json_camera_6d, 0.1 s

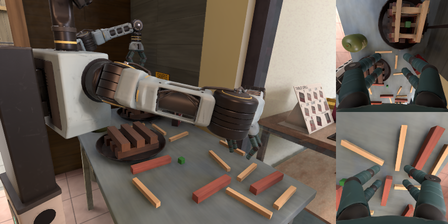R 288 151 721, -5 95 32, 76 25 -60, 48, tips 19 -32 130, 19 32 131, -19 32 131, -19 -32 131. L -195 -292 1146, -4 95 32, 82 -15 55, 45, tips 19 31 131, 19 -30 131, -19 -30 131, -19 31 131. Base. Camera 1321, 5 -95 -32
{"right": {"position": [0.288, 0.151, 0.721], "rotation": [0.649, -0.211, 0.731, 0.759, 0.248, -0.602], "gripper": 0.048, "thumb": [0.019, -0.032, 0.130], "index": [0.019, 0.032, 0.131], "middle": [-0.019, 0.032, 0.131], "ring": [-0.019, -0.032, 0.131]}, "left": {"position": [-0.195, -0.292, 1.146], "rotation": [-0.573, -0.288, 0.767, 0.819, -0.151, 0.554], "gripper": 0.045, "thumb": [0.019, 0.031, 0.131], "index": [0.019, -0.030, 0.131], "middle": [-0.019, -0.030, 0.131], "ring": [-0.019, 0.031, 0.131]}, "base": [0.000, 0.000, 0.000]}

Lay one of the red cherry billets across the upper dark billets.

{"right": {"position": [0.347, 0.184, 0.696], "rotation": [0.779, -0.166, 0.605, 0.625, 0.277, -0.729], "gripper": 0.049, "thumb": [0.019, -0.032, 0.131], "index": [0.019, 0.033, 0.131], "middle": [-0.019, 0.033, 0.131], "ring": [-0.019, -0.032, 0.131]}, "left": {"position": [-0.195, -0.292, 1.146], "rotation": [-0.573, -0.288, 0.767, 0.819, -0.149, 0.555], "gripper": 0.044, "thumb": [0.019, 0.031, 0.131], "index": [0.019, -0.031, 0.131], "middle": [-0.019, -0.031, 0.131], "ring": [-0.019, 0.031, 0.131]}, "base": [0.000, 0.000, 0.000]}
